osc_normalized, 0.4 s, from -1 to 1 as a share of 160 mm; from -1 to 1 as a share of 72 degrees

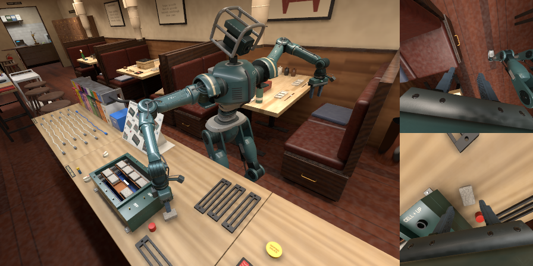R 312 -623 88, 0 -1 -100, 99 -15 0, 58. L 222 536 240, -1 1 -100, -26 -97 0, 52. Base. Camera 914 -737 814, -74 40 -54, 52 85 -9

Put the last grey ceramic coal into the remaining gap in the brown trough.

[0.023, 0.007, -0.069, 0.006, -0.004, 0.011, -0.05, 0.000, 0.000, 0.000, 0.000, 0.000, 0.000, 0.05, 0.000, 0.000, 0.000]
